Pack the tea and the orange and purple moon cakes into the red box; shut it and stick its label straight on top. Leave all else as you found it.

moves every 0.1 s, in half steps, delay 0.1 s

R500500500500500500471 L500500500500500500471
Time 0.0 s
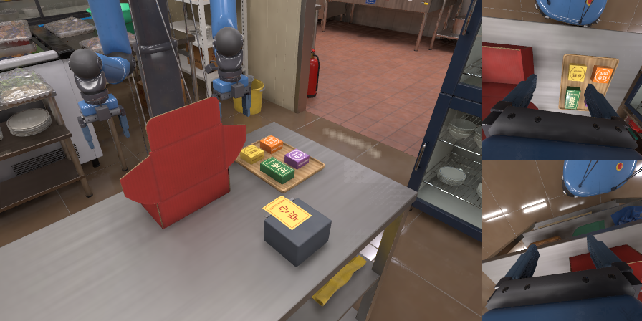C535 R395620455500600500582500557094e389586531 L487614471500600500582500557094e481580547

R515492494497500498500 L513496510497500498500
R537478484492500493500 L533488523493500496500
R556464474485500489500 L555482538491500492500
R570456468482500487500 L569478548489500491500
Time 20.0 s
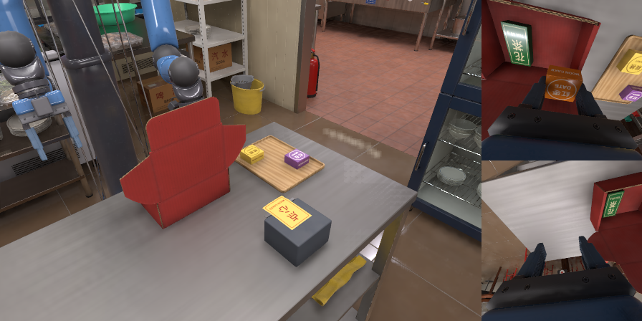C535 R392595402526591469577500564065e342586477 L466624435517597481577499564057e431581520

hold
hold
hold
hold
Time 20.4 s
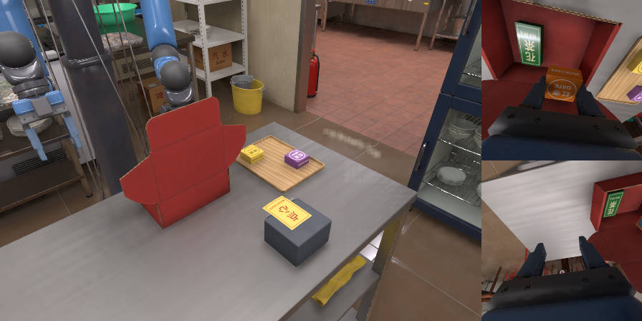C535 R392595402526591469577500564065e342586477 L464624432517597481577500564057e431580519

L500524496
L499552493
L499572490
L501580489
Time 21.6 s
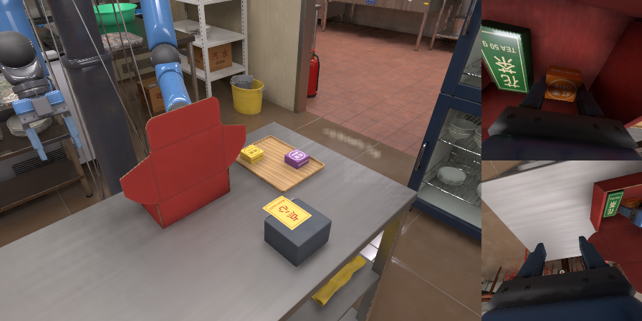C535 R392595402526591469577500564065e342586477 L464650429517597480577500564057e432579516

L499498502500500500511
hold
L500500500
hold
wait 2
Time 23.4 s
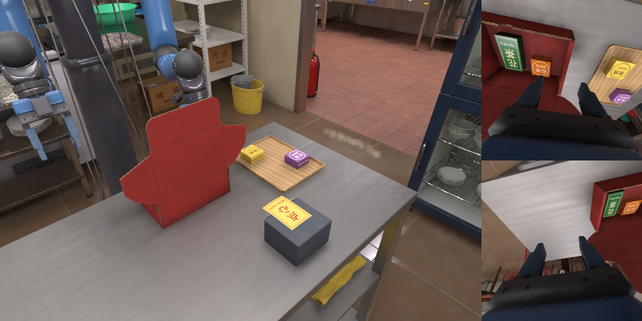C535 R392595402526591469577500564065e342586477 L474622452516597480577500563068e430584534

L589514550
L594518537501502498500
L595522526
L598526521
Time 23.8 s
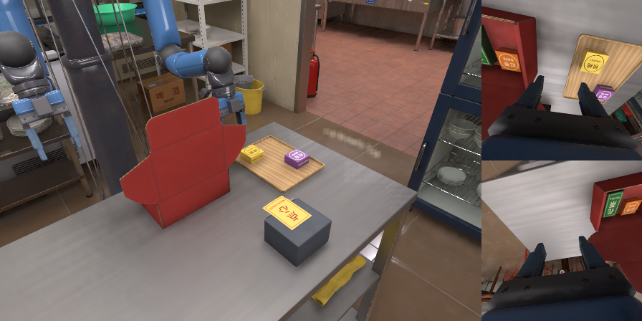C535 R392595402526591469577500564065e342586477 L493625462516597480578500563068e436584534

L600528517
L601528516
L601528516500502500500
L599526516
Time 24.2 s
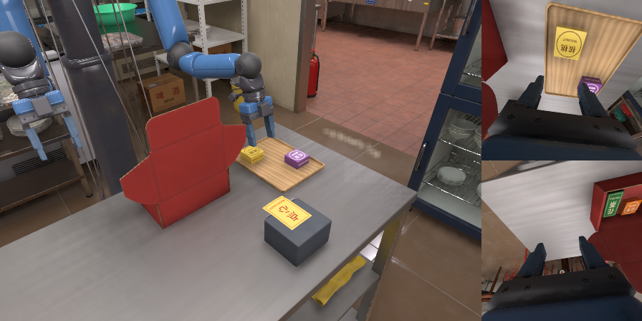C535 R392595402526591469577500564065e342586477 L515632466516597480578500562068e448580529

L596526517
L583522512
L566516509
L536508506
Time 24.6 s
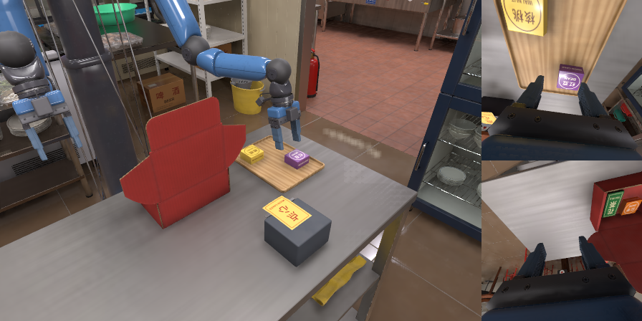C535 R392595402526591469577500564065e342586477 L535637469515597480579500562068e461573525

L511502501
hold
hold
hold
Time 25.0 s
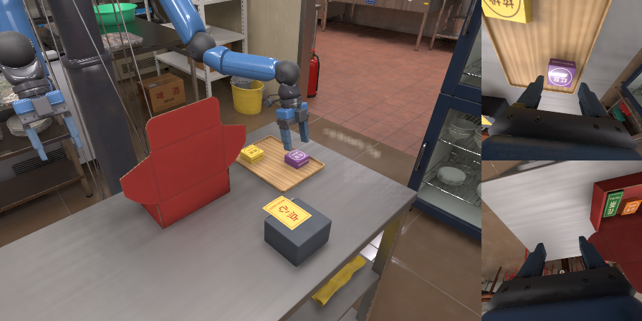C535 R392595402526591469577500564065e342586477 L538638469516597480579500562068e462573524

hold
L503516495
L505532491500498500500
L506540490500496500500
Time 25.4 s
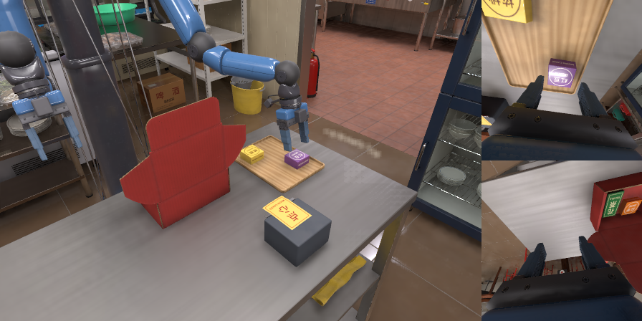C535 R392595402526591469577500564065e342586477 L538641469516597480578500562068e463572523

L506540490
L503536495500498500500
L502526497
L500516500
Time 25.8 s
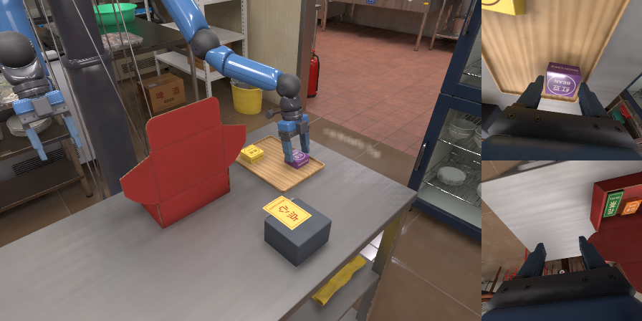C535 R392595402526591469577500564065e342586477 L539649467516597480577500564068e466569521

hold
hold
L500498500
L500498500501500498497
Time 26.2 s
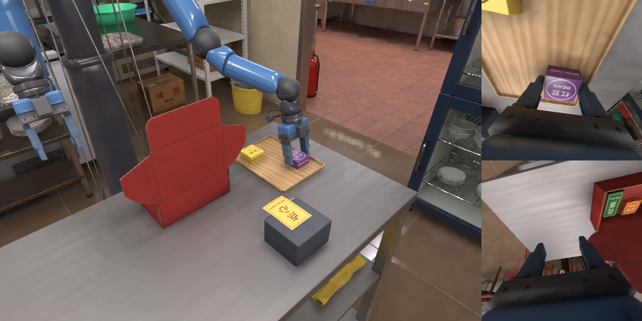C535 R392595402526591469577500564065e342586477 L539650467516597480577500564068e467569521

hold
L500500500500500500500
hold
L500498500500500500497
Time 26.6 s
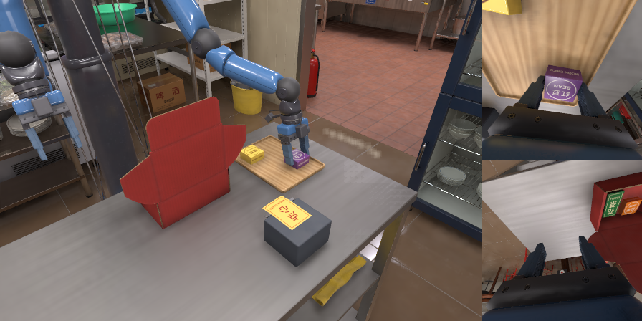C535 R392595402526591469577500564065e342586477 L540650467517597480577500564065e466569521

hold
L500500500500500500497
hold
L500500500500500500497
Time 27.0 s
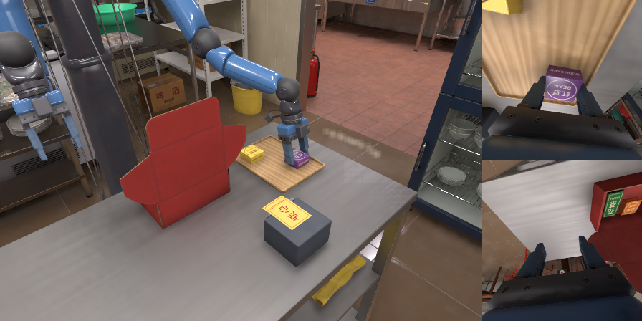C535 R392595402526591469577500564065e342586477 L540650467517597481577500564058e466569520

hold
L497494501
L493474505500500500497
L483450509
L462436518
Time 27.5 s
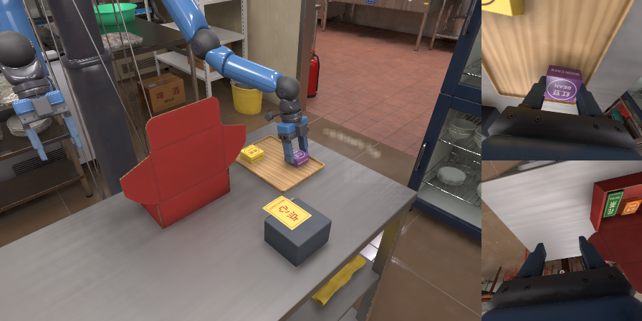C535 R392595402526591469577500564065e342586477 L539646467517597481577499564057e463572523

L441434527
L425440531
L416446531
L411456519
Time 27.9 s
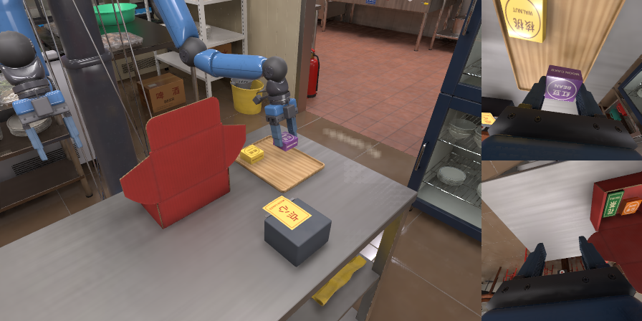C535 R392595402526591469577500564065e342586477 L525633473517597480577499564056e448581532

L408466505
L405476486
L401486472
L401490465
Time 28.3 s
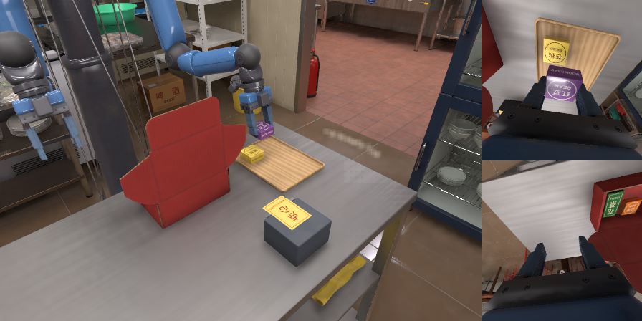C535 R392595402526591469577500564065e342586477 L505626473517597480577499564056e435584537

L400490462
L401492460
L401494460499500502500
L405494453
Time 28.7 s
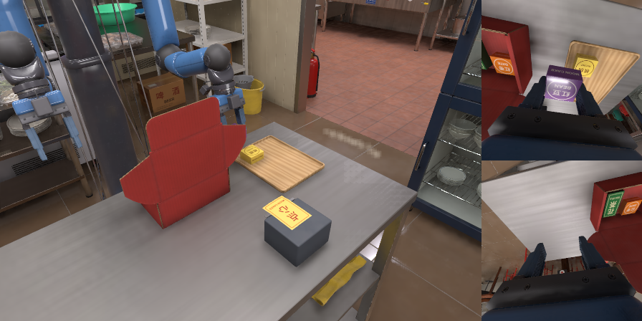C535 R392595402526591469577500564065e342586477 L483624465517597481577499564056e428585540

L409496446
L412500439
L416502437
L428502444
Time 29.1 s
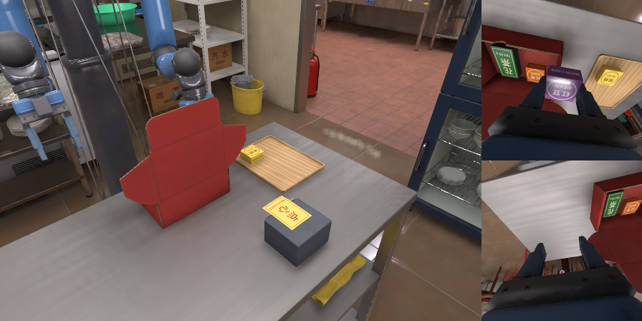C535 R392595402526591469577500564065e342586477 L463623453517597481577499564056e427585536

L445502455
L468502475
hold
hold
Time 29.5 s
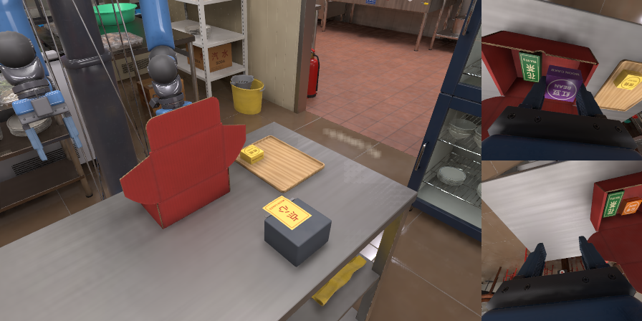C535 R392595402526591469577500564065e342586477 L453624445517597481577499564056e426584532

hold
hold
L500524496
L500552491
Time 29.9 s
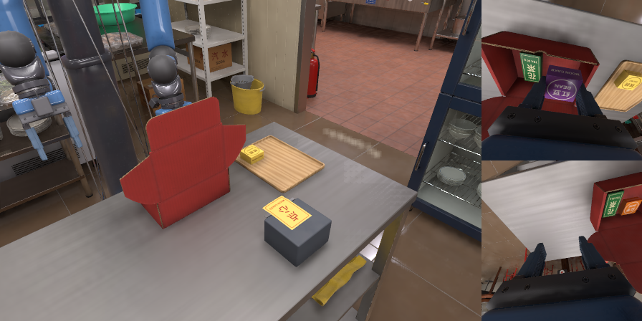C535 R392595402526591469577500564065e342586477 L453624445517597480577500564056e426584533

L500572488
L502580488
L502576492
L503566495
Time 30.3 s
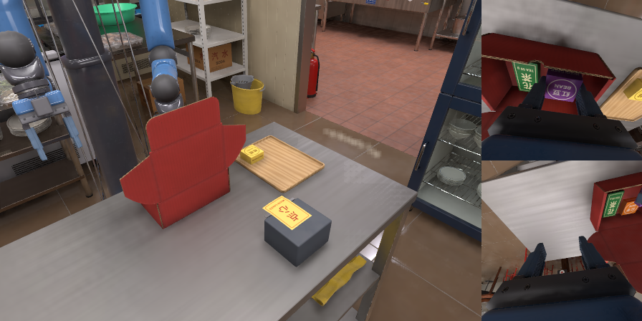C535 R392595402526591469577500564065e342586477 L454641442517597481577500564056e426584532

L502548497
L502530501
L500514500
hold
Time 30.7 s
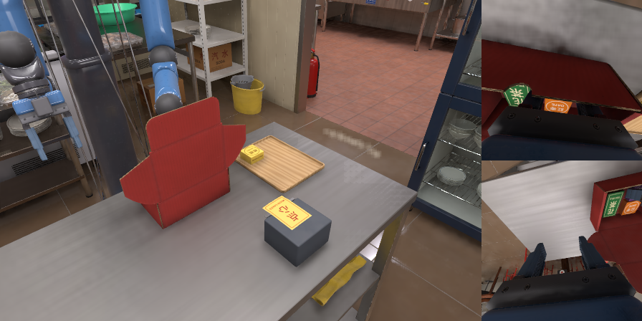C535 R392595402526591469577500564065e342586477 L454651442517597480577500564056e426584531

hold
L499498502
R500500500500500500475 L499498502500500500512
hold
hold
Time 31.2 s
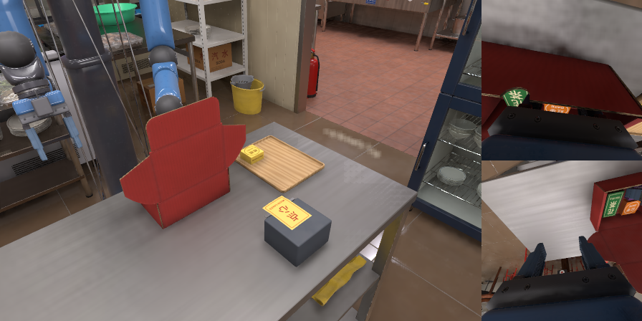C535 R392595402526591469577500564063e342586477 L454651442517597480577500564056e426584531

hold
hold
hold
R501498498500498500500 L500496500
R507500492500486496500 L500472500
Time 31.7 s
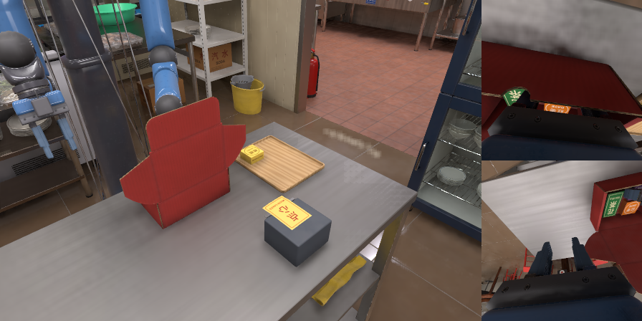C535 R392595402526591469577500564040e342586477 L454650442517597480577500564068e426584531

R513500485499472493500 L499444502
R519502479499462490500 L500422504
R523502476498454487500 L504410509
R524502474499450486500 L511414525
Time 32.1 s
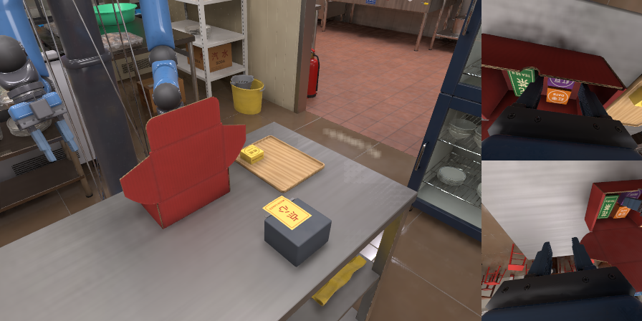C535 R396596398538589476560496580040e343586472 L454637443517597480577500564068e426584532

R524500474499450486500 L521424540500504500500
R526500478499450486500 L536438546496512500500
R529502482499448486500 L549448544491522500500
R530504483499448486500 L557458534487534502500
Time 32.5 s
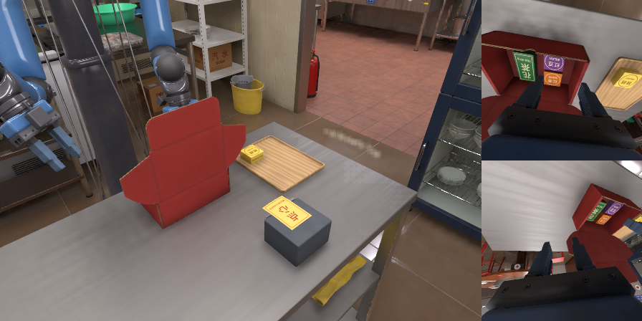C535 R401596393554584493525492597040e346584462 L460621451515596476581502559068e426585539

R532504484497450485500 L561460523483542502500
R534504485496450486500 L564462517481546501500
R533504486498450487500 L563462515482548499500
R535504483499450486500 L560464511482550499500
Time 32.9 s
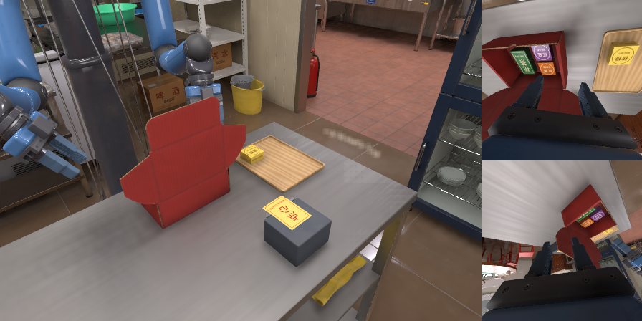C535 R408597389561578515485493599040e350580450 L473612456503592461595509529068e429585540

R539508480499450486500 L556466511481550501500
R541510477498452487500 L555468508481548501500
R541512475498456487500 L552470506481548501500
R535510478499464490500 L550474505481550501500
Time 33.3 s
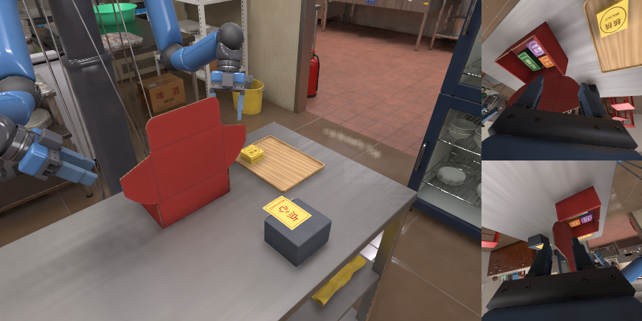C535 R417599385559572537449497586040e356572435 L486605458486585450599511491068e439583536

R525506484498476495500 L548474504481550501500
R511502492499488497500 L544476499481548501500
R504500497 L541482493481548501500
R500500500 L535492478481548501500
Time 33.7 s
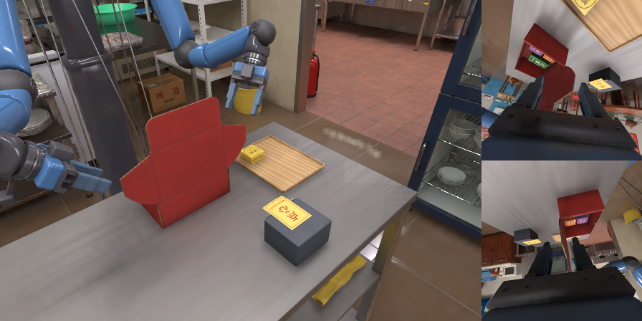C535 R422600382555569547436500577040e360567429 L496600458465577447588508453068e454578529

L529500466483546502500
L523508460486540501500
L518510464488532500500
L509506480494518499500
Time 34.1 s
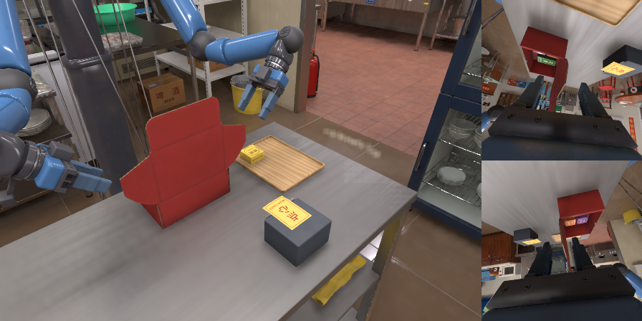C535 R422601382555569546436500577040e360567429 L502600450447570452568502427068e468568521

L500500496
hold
hold
hold
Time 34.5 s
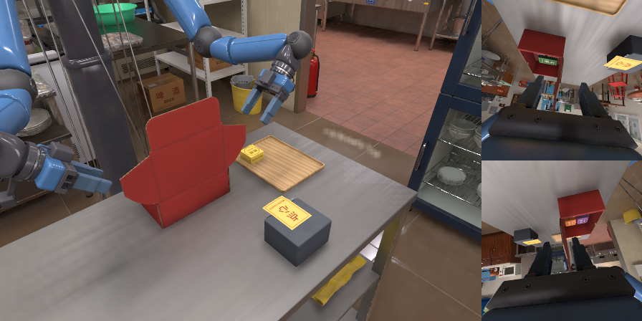C535 R422601382555569546436500577040e360567429 L502601449445570454564500423068e468567520

hold
R511512509500498500494 L491512491500500500466
R522524517 L482524483
R526532524500500500500 L475532479
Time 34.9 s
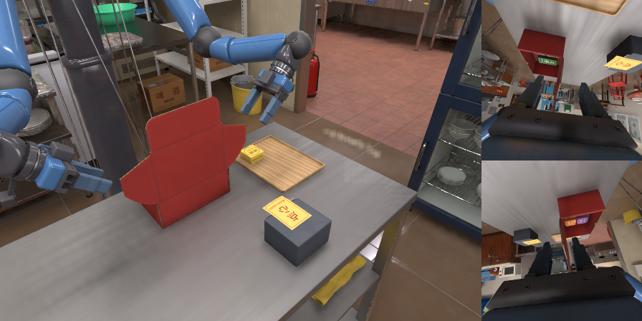C535 R423602383555569547436500576040e361567430 L501602448445570454564500423068e467568519

R527532525 L473534478
R527532525 L473534478
R525530521 L477530480
R521526516 L479524484
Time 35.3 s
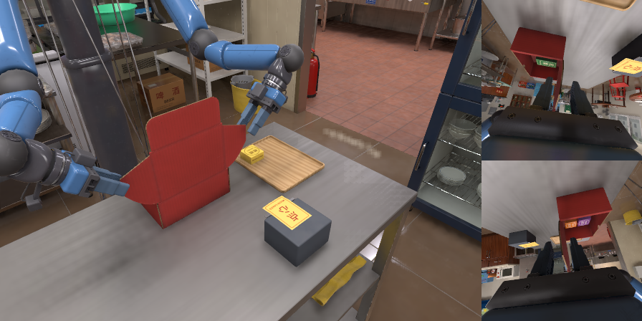C535 R429610388555569547436500577034e362569433 L495610443445570454564500423034e464569518

R515518513 L484518488
R507510508 L492510493
L497504498
hold
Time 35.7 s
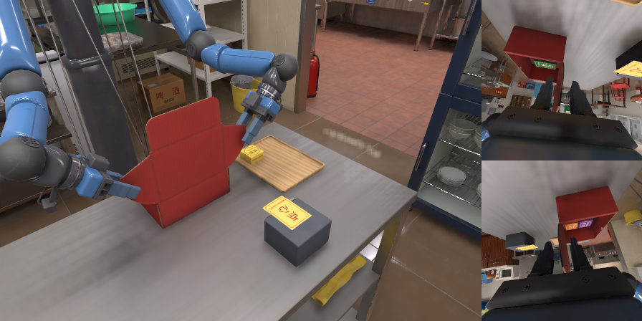C535 R432613390555569546436500577034e363570434 L493613440445570454564500423034e463570518

hold
R500500500500500500466 L500498500500500500466
hold
hold
R500498500
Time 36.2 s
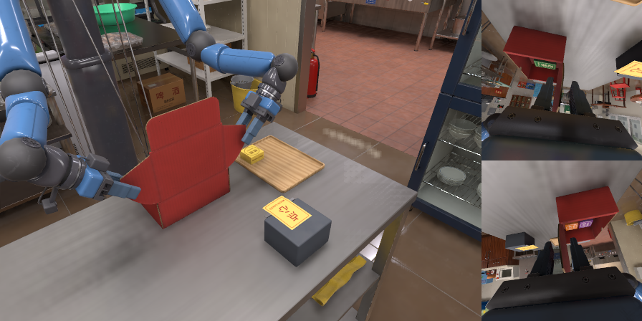C535 R432613390555569546436500577034e363570434 L493613440445570454564500423019e463570518

hold
hold
hold
hold
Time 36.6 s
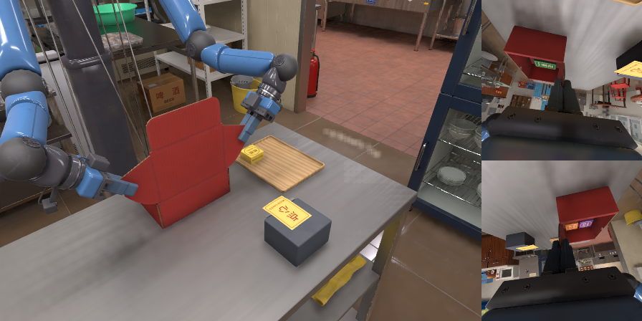C535 R432613390555569546436500577006e363570434 L493613440445570454564500423006e463570517

R499498502500502500500 L499500502498498499500
R497498505500514500500 L495500504498488499500
R492500509500526500500 L491500509500474500500
R491500516500532500500 L486500513500466500500
R490498517500536500500 L485500514500464500500
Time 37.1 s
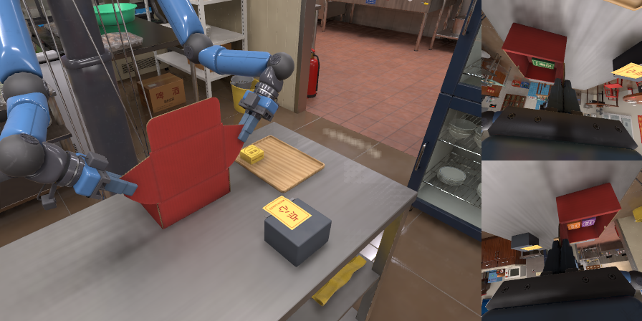C535 R431613391561569539447500585006e359575442 L491613441451570447573500432006e456575523

R492498518500538500500 L484498512500462500500
R495500518500538500500 L484500507500462500500
R496500519500538500500 L483500506500462500500
R498500520500538500500 L481500505500462500500
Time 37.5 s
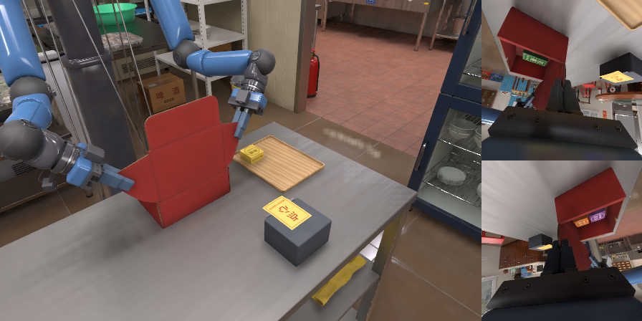C535 R429613395569569520472500596006e352582456 L488613444468569436590500455006e444582533

R498500520500538500500 L481500505500462500500
R500500521500536500500 L479498504500464500500
R500498521500536500500 L480498503500464500500
R503498520500538500500 L481500501498462499500
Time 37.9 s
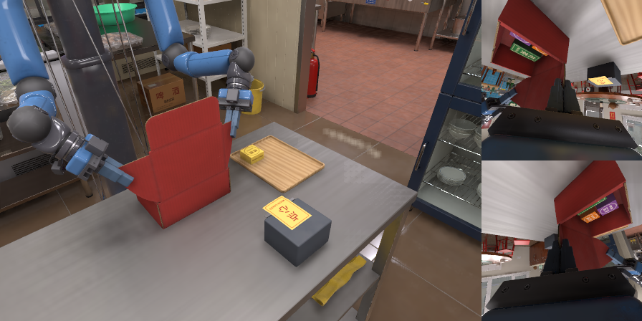C535 R429613399572569500501500600006e346585469 L484613445487570429598500483006e432585541

R505500519500538500500 L482500499498462499500
R505500519500536500500 L480500498500464500500
R505500519500536500500 L480498498500464500500
R506500517500536500500 L481498496500464500500
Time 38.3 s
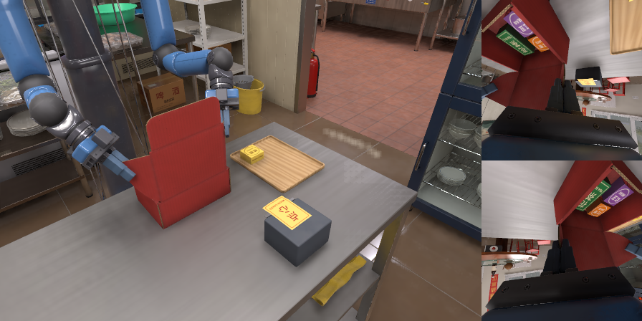C535 R430613403569569479529500596006e341586479 L481613445509570429599500512006e424586548

R506500517500536500500 L482500495500464500500
R509498517500538500500 L482500495498464499500
R509498517500538500500 L481500494497462501500
R510500515499536497500 L482500492497462501500
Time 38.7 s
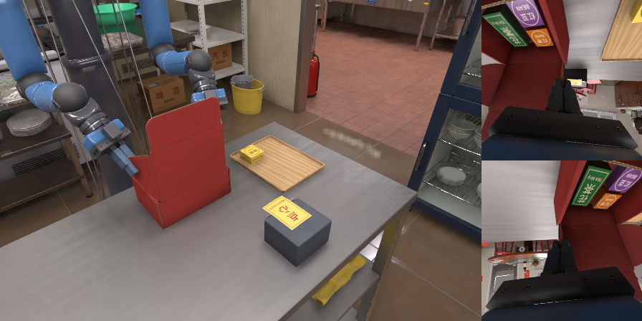C535 R431613407560570460555500583006e337586483 L477613444529569434592499539006e421586552

R510502515497536496500 L483500493497464498500
R509504517496534495500 L482504495495466497500
R504508518490530490500 L481508501488472493500
R497512517482522483500 L483514506480478487500
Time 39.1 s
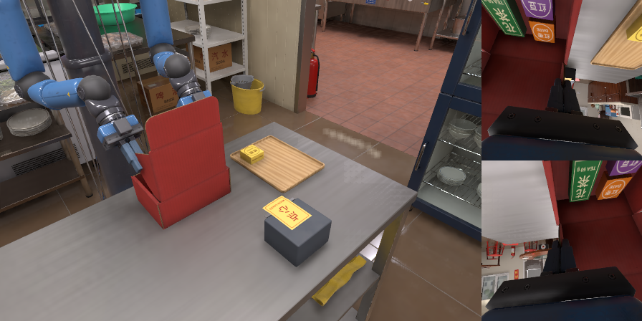C535 R433614410549566443575500566006e335586483 L473614443547566442578499562006e421586553

R490518517478512478500 L483518514474488481500
R487520518476504477500 L485520514473496478500
R488518514479500481500 L489518512479500481500
R492514509483500486500 L492516509483500486500
